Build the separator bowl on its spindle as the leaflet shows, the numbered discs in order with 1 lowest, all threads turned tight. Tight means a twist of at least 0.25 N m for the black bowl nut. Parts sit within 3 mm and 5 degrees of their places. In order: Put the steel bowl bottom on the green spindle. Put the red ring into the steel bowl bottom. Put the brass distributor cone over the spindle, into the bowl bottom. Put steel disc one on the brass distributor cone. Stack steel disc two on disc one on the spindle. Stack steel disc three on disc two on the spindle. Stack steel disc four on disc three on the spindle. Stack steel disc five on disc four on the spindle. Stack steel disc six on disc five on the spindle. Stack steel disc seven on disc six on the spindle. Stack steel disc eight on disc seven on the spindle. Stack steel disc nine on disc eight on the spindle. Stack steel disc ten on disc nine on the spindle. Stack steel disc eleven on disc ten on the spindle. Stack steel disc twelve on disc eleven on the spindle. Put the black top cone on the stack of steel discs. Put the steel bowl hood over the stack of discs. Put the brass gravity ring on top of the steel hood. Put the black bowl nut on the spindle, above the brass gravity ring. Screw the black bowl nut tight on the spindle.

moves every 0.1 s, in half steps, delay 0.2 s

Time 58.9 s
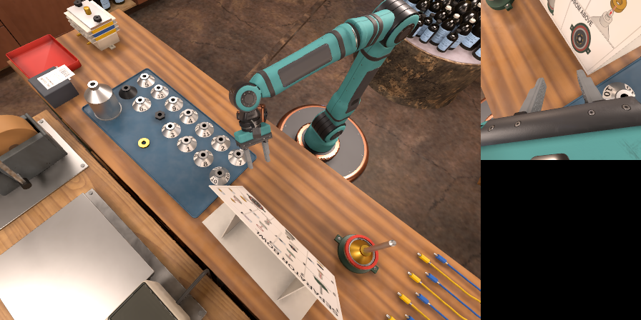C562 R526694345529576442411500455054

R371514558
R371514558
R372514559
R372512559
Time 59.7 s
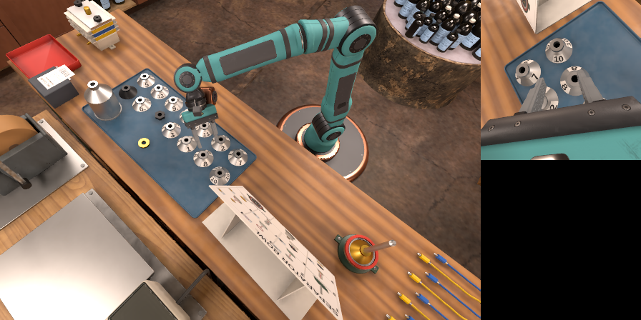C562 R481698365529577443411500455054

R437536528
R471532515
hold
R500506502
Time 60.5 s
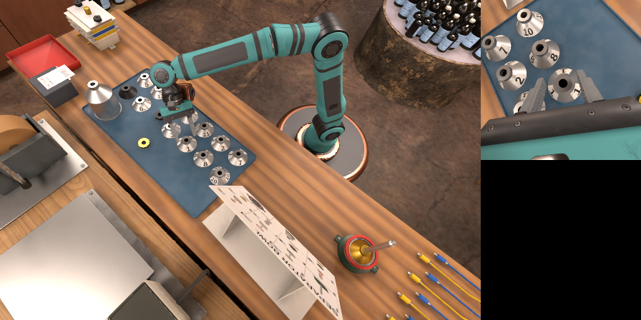C562 R462706374529577443411500455054

hold
R505498497
hold
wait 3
R502506498
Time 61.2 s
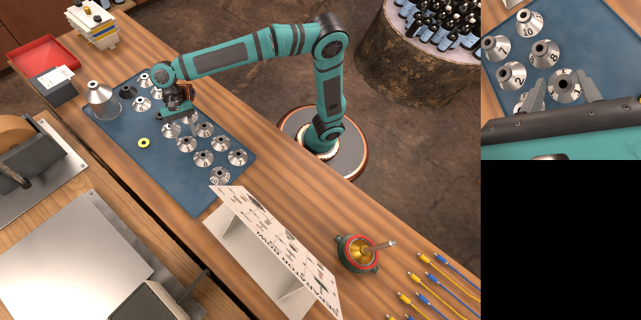C562 R462706373529577443410500455054

R502514498
R502522498
R502520498
R502512498
hold
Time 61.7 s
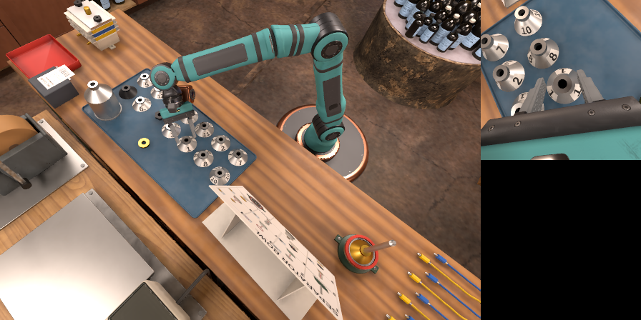C562 R462709373529577443410500455054

hold
R502498500500500500460
R502498500500500500460
R502498500500500500460
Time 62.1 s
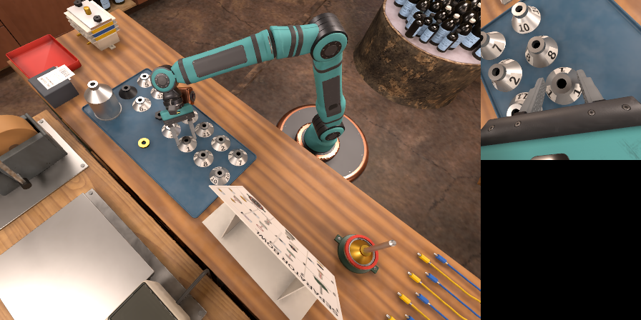C562 R462710373529577443411500455054

R504498499500500500469
R504492499
R504472499
R509446496
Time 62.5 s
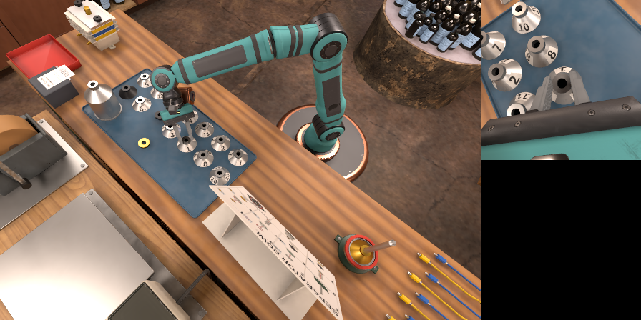C562 R462711373529577442411500455031

R528418483
R553406468
R581414448498500500500
R602434436
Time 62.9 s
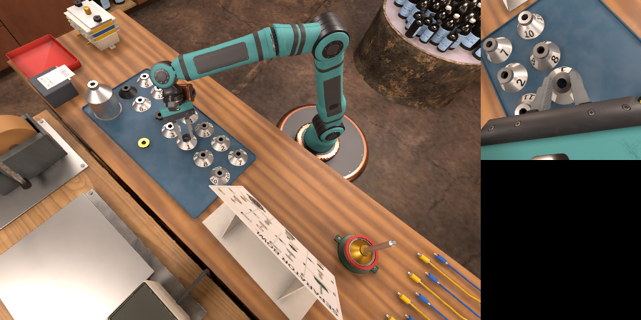C562 R463704372529577443410500455030

R611450430496498499500
R616458426
R618460427
R618460427498500500500
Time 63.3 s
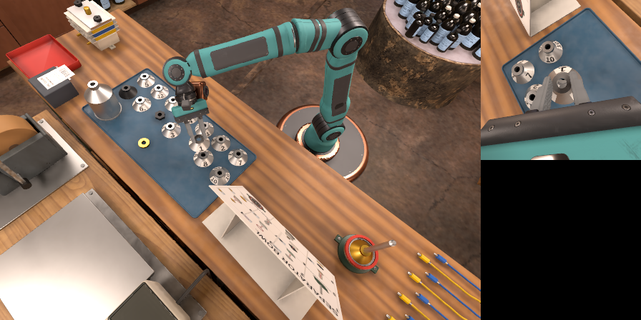C562 R479692363529576442411500455030

R618458427
R618458427496500499500
R618460427
R616460427496500497500
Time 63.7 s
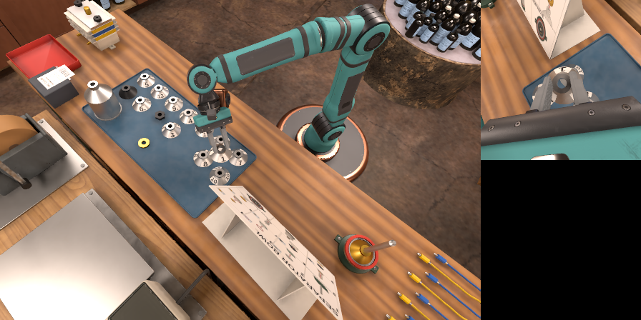C562 R498685350529575441411500455030

R616460427
R616460427
R616460427498500500500
R618460428
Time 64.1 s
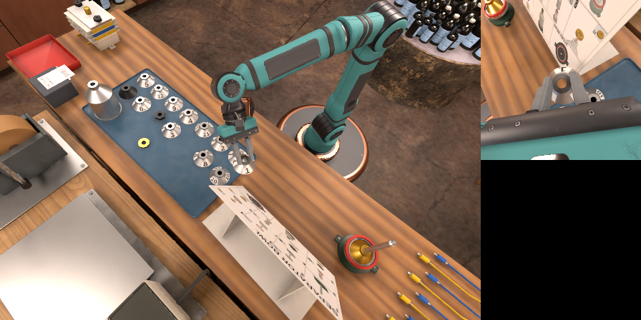C562 R518679337530574440411500455030

R616458427496500499500
R616458427
R616460427496500497500
R616460427
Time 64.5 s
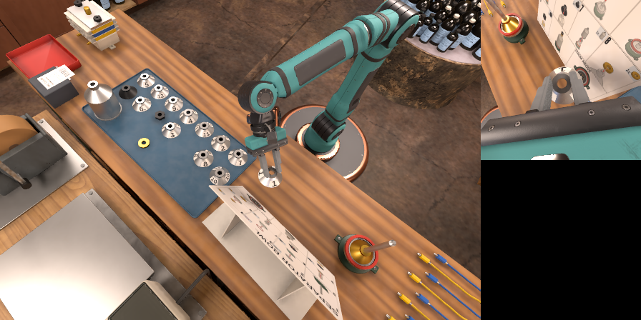C562 R538673325530574440410500455030

R616460427
R617458427
R617460428496498499500
R617460427
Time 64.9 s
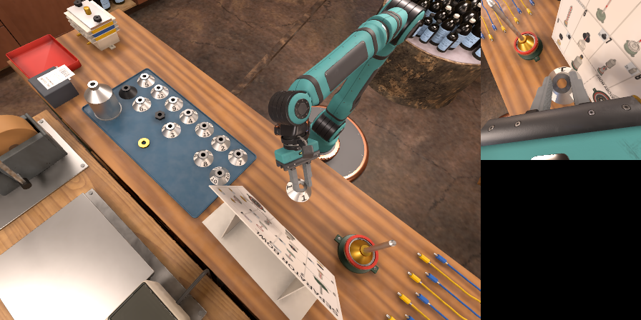C562 R557666312530573439410500456030

R615458427496500497500
R617458428496500497500
R617462426
R617468426
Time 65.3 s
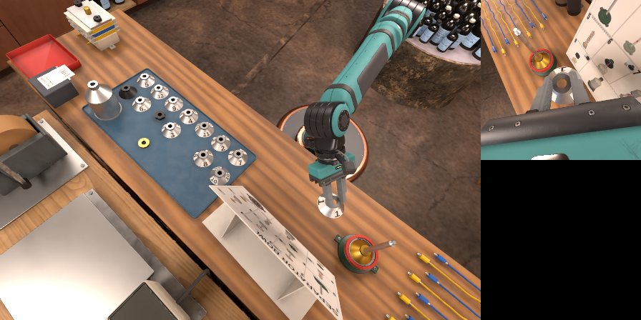C562 R577660299531572438411500455030

R618474424
R615484428
R603502436
R584520448
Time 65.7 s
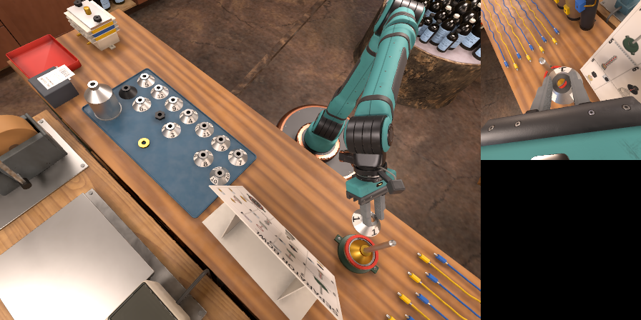C562 R597655287531572438410500455030

R554534468
R526538485498500500500
R509526496
R502514500
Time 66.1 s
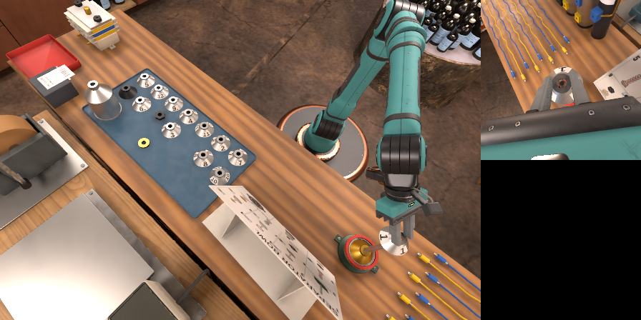C562 R612657277531571437411500455030

hold
hold
hold
hold
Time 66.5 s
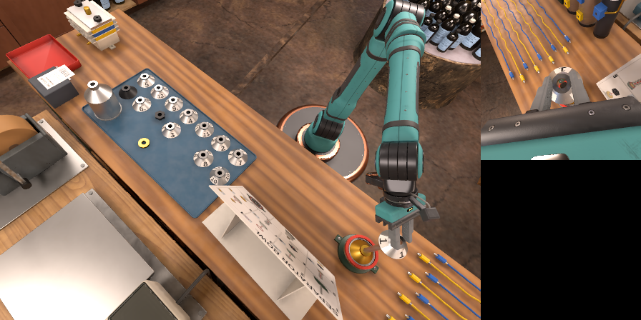C562 R614661276531571437411500455030

hold
R499496506
hold
R499496506
hold
R499496504
hold
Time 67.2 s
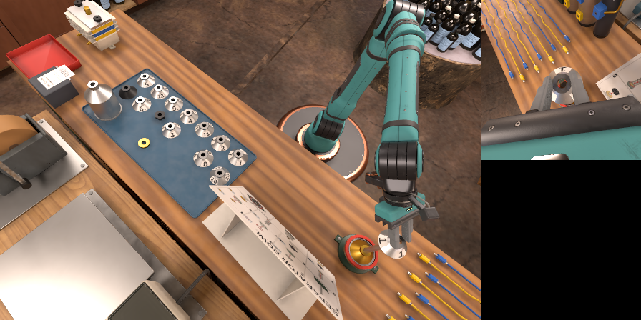C562 R613661276531571437411500455030

hold
R502506502
R500514502
R500522502
R499522504
R501522506502500500500
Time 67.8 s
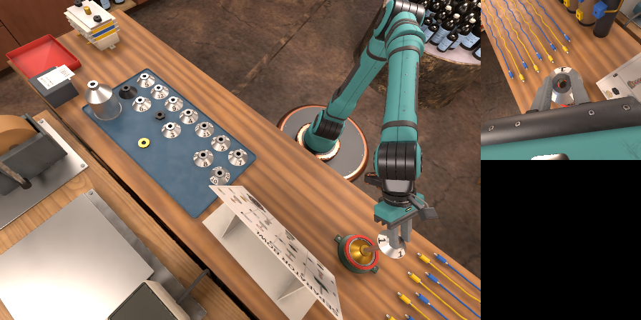C562 R613662276531571437411500455030

R501518506
R499512506
hold
R499500506
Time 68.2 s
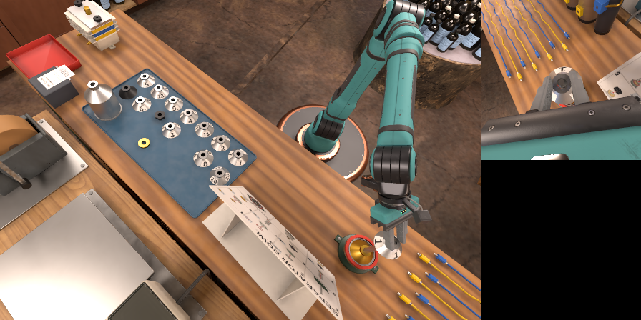C562 R613667276531571437411500455030

hold
hold
R499514504505500503500
R502532502511500506500
R502554500513500507500
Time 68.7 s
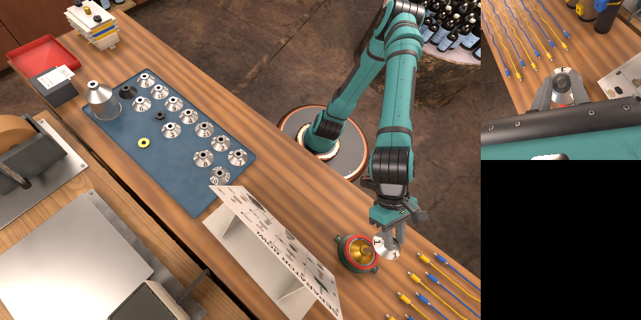C562 R613668276531571437411500455030

R502568500511500504500
R502586500
R502600502
R501608504
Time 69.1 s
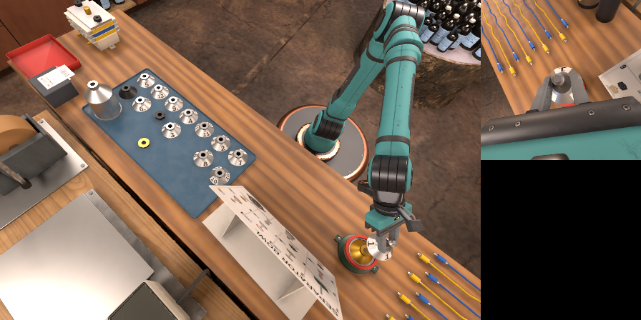C562 R613677276529576442410500455030

R501606504
R502580502
R502550502
hold
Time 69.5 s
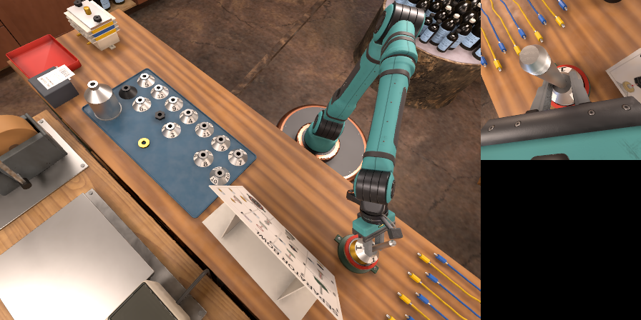C562 R613696276529577443411500455030

hold
hold
R500498502
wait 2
R500498502500500502524
hold
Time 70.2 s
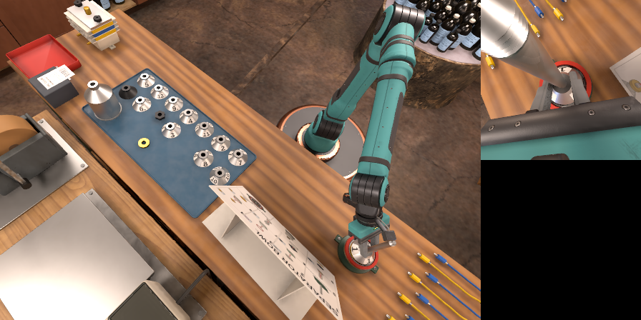C562 R613700276529577443411501455030

hold
hold
R495496513
R486492534
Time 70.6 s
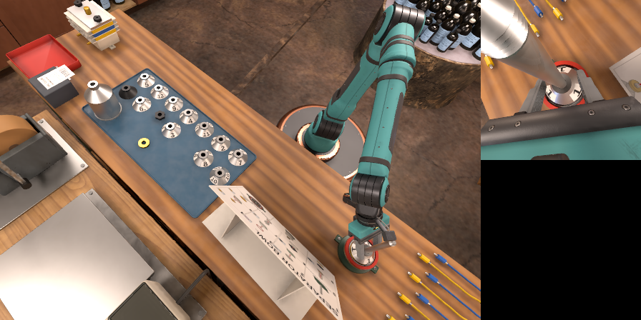C562 R613700276528577443411500455054

R468488561
R448486586
R425488598
R411492597
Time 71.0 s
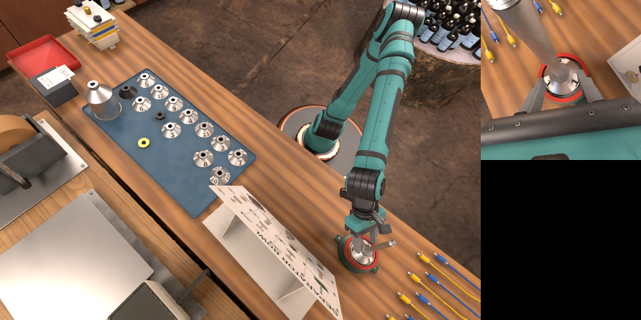C562 R610699282529577443411500455054

R401496594
R396498588
R394500588
R394502586
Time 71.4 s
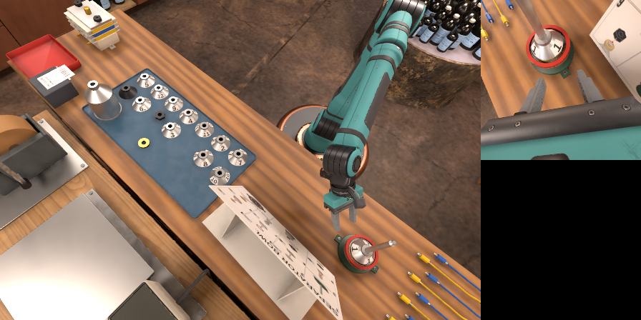C562 R595698298529577442411500455054

R394500586
R394500586500500500500
R392500585
R392500585
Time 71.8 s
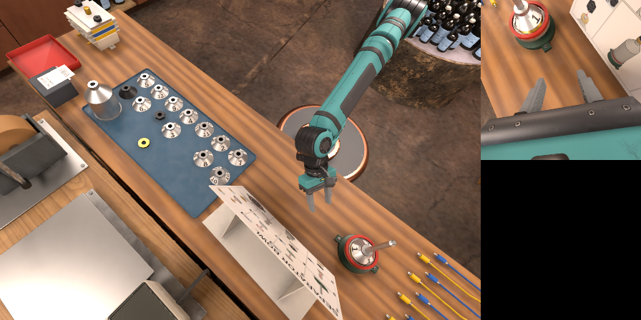C562 R577699312529576442411500455054

R392500585
R393500587
R393500587
R394502585
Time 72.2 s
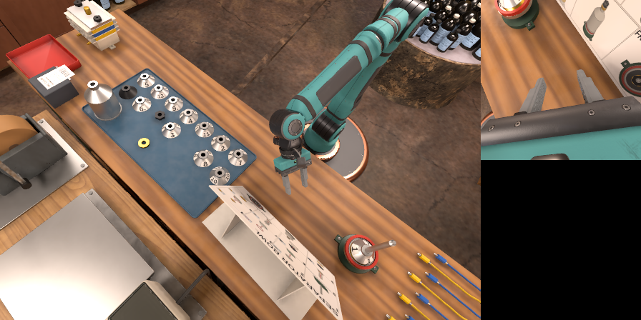C562 R558699327529576442411500455054

R392502585
R392502585
R392500585
R394502585
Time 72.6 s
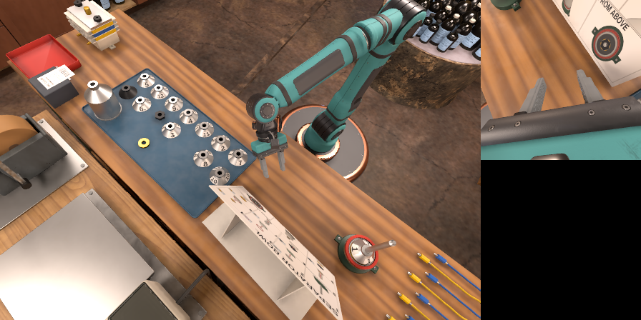C562 R540700341529576442411500455054

R394502585
R394502585
R392500585
R392500585
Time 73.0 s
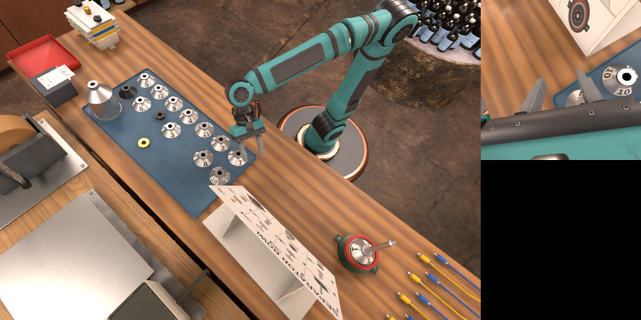C562 R522700355529576442411500455054

R396506582
R404514577
R421522562
R447530541
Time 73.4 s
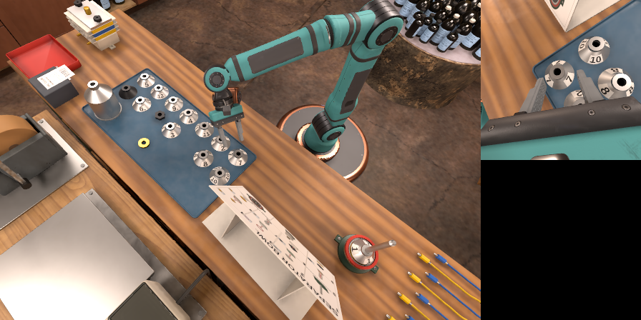C562 R504701370529576442411500455054

R473530521
hold
hold
hold
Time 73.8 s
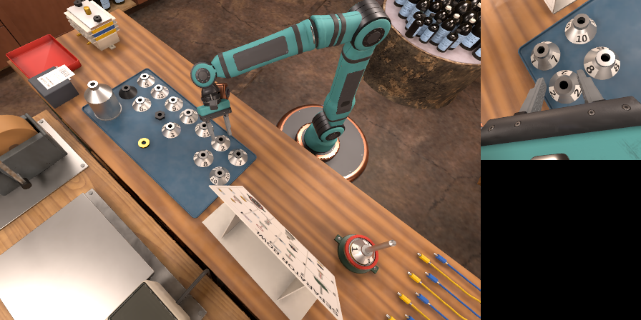C562 R495705377529576442411500455054

hold
hold
hold
R503498496
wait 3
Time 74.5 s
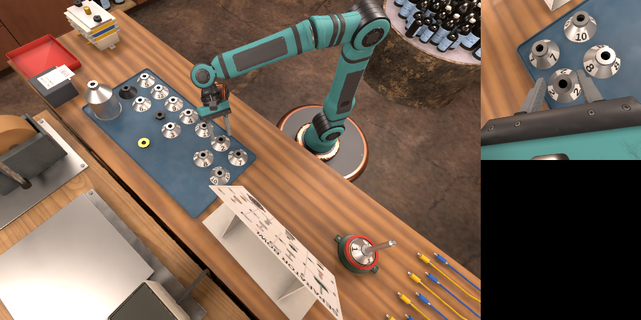C562 R495706376529577442411500455054

hold
R504508501
R504518501
R504524501
R502520500
R502512498
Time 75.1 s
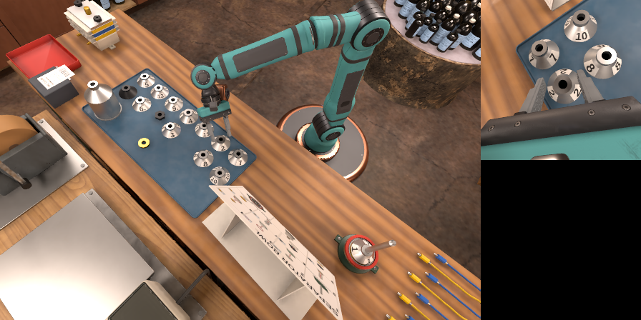C562 R495708376529577442411500455054

hold
hold
R502498500500500500460
R502498500500500500460
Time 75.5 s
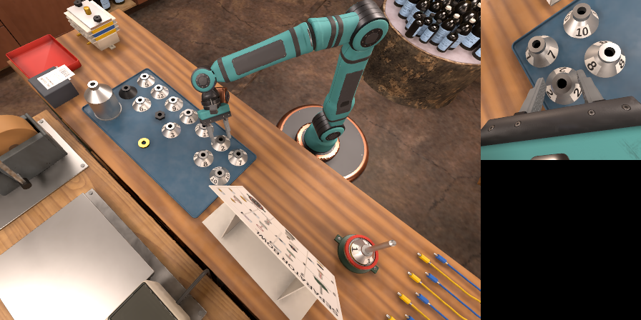C562 R495711376529576442411500455054

R502498500500500500460
R502498500500500500468
R502494500
R504474499
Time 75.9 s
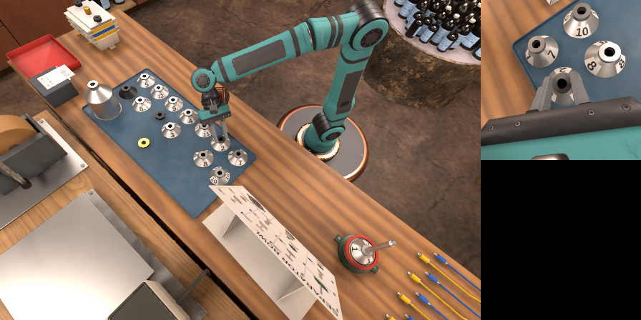C562 R495711376529576442411500455031

R509446496
R526416481
R546402462
R573412441498500500500
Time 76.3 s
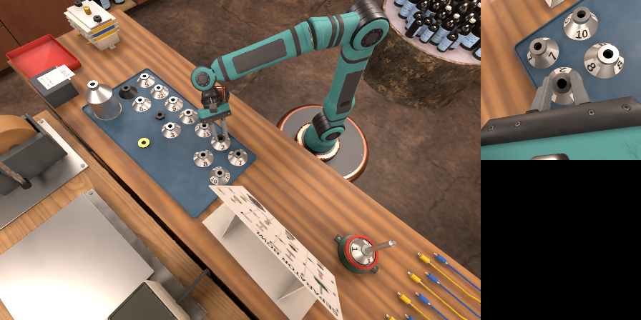C562 R495707376529576442411500455031

R592428424
R602446416496500499500
R604452412
R606454414496500497500
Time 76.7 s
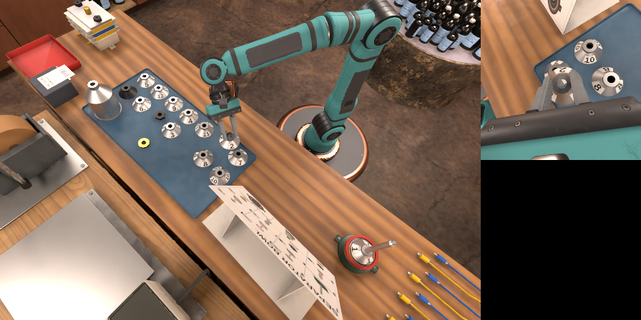C562 R505693368529576442411500455031

R606454414
R606454413496500497500
R605454413
R605454413496500499500
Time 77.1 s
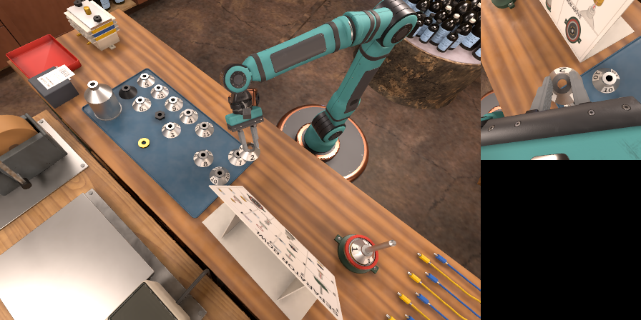C562 R523685353530575441411500455031

R605454413
R607454413496500499500
R607454413
R606454415496500497500
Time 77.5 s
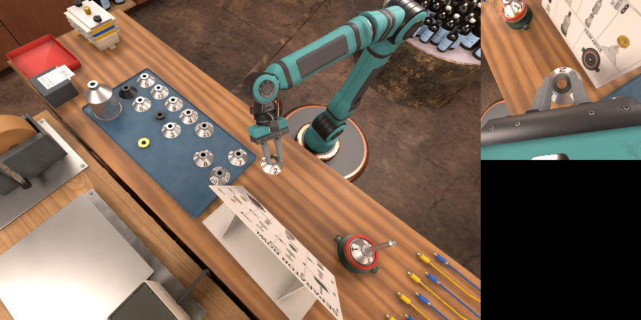C562 R541678338530575440410500455031

R604454414
R604454415
R605452413496498499500
R605452413
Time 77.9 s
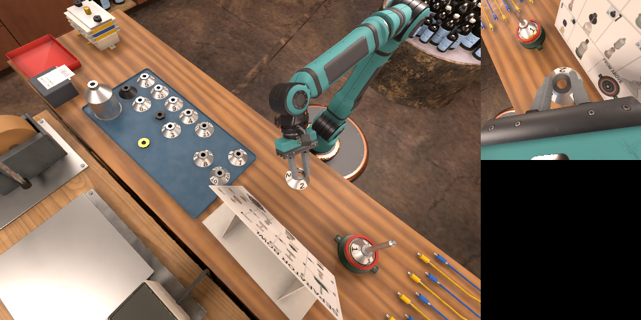C562 R558670323530574439410500456031

R605454413496500497500
R604454413496500497500
R606456413496500497500
R606458412
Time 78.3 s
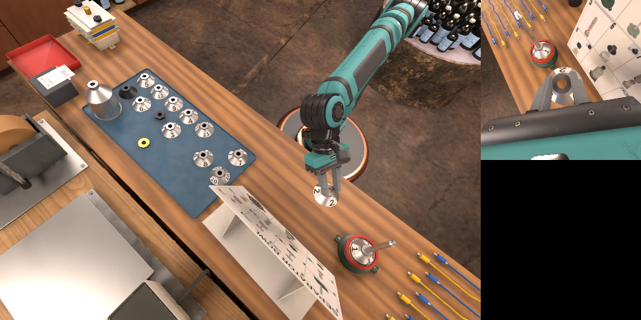C562 R576663308531573439411500455031

R606462412496500499500
R609470410
R606482412
R594502421
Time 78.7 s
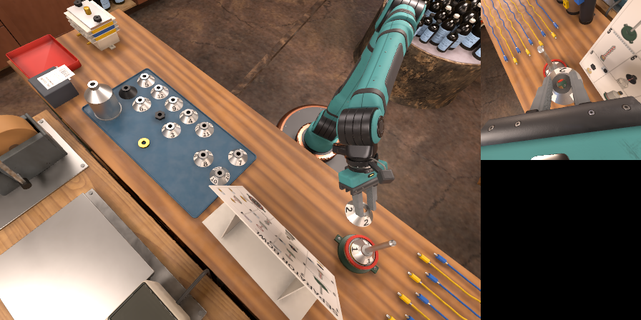C562 R594656293531572438410500456031

R576520438
R549534461
R524540481
R509528494
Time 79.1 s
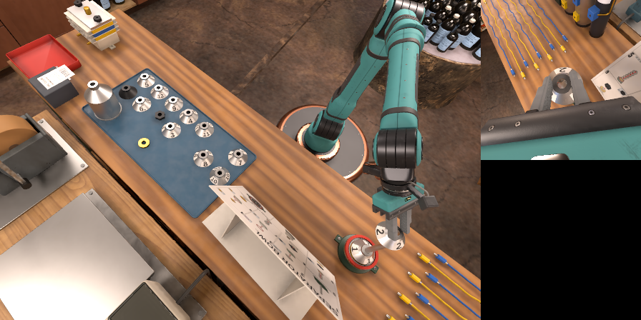C562 R610656279531572437410500456031

hold
hold
hold
hold
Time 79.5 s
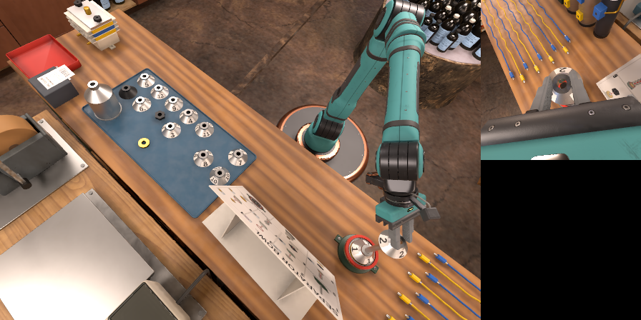C562 R614661276531571437410500455031

hold
hold
R499496506
R498496508
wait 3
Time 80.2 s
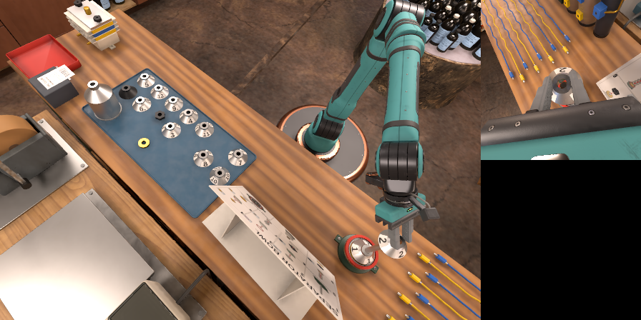C562 R613661276531571437410500455031

R500500500
R500504498
R500510498
R500512500
R499516504
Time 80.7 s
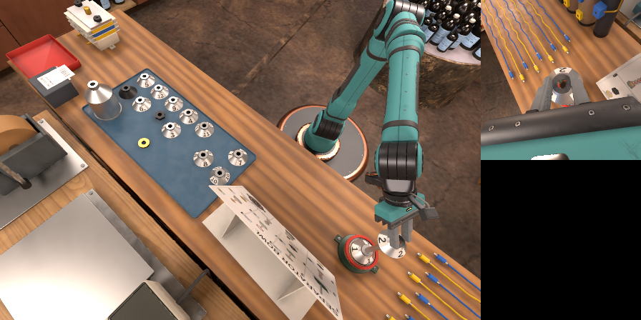C562 R613662276531571437410500455031

R498518508
R498520508
R501520506
hold
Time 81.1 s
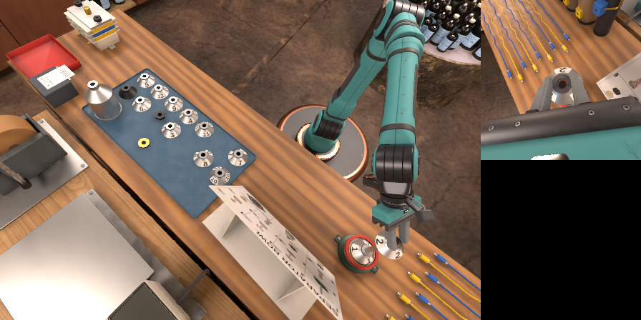C562 R613665276531571437410500455031

hold
hold
hold
R500514502507500504500
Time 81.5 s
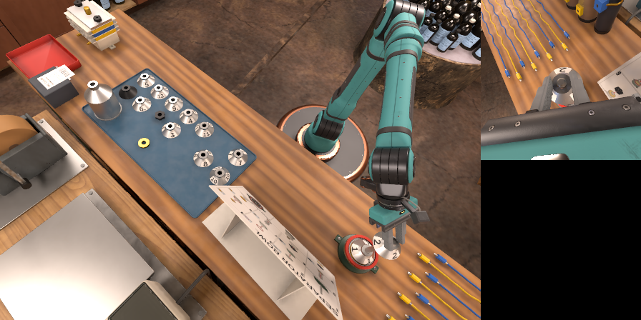C562 R613668276531571437410500455031

R502532502513500507500
R502554500513500507500
R502568500509500504500
R502582500
R502592500
